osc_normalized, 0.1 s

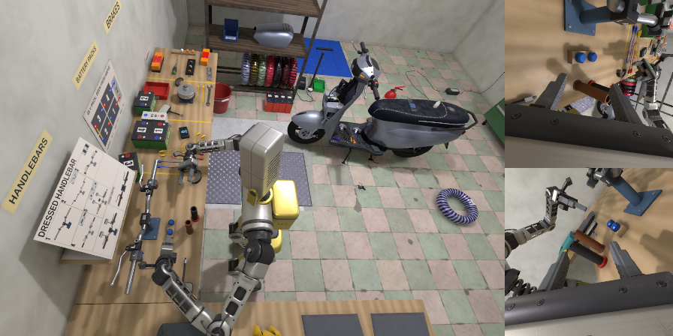R 395 -234 127, 9 99 -7, 73 -12 -67, 64. L 433 123 159, 12 -73 -67, -17 -68 71, 67. Base. Camera 201 466 1353, -12 -54 -83, -99 4 12

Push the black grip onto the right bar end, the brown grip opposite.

[-0.022, 0.040, -0.015, -0.045, -0.060, 0.029, -0.16, -0.028, -0.023, -0.025, 0.004, -0.089, -0.074, -0.22, 0.000, 0.000, 0.000]
